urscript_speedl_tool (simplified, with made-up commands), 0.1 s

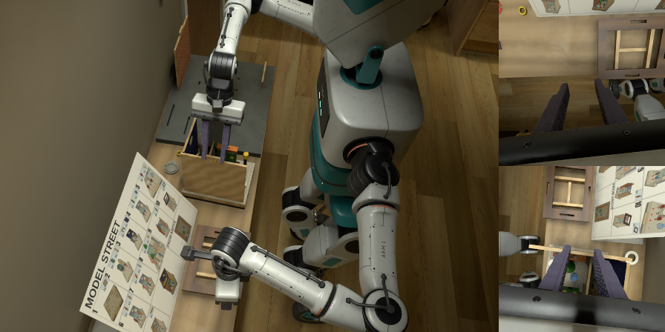R -37 994 729, -7 94 -33, -98 0 20, 39. L 10 1049 365, 0 100 0, 3 0 100, 45. Base. Camera 1207, 5 82 57, 100 -6 0

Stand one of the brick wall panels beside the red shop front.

right: speedl(in_tool([0.000, 0.000, 0.000, 0.00, 0.00, 0.00]), a=5)
right: rq_move(147)
left: speedl(in_tool([0.000, 0.000, 0.000, 0.00, 0.00, 0.00]), a=5)
left: rq_move(165)
set_base([0.000, 0.000, 0.00])
